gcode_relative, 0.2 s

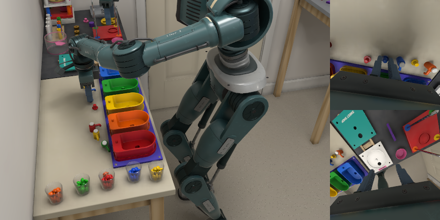R 355 -341 169, 0 0 -100, -30 -95 0, 60. L 481 -20 26, 0 0 -100, 0 -100 0, 18. Base. Camera 456 1056 801, -18 -76 -63, -97 23 0

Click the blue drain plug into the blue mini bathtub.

T2 G91 G1 X0.2 Y0.1 Z-3.7
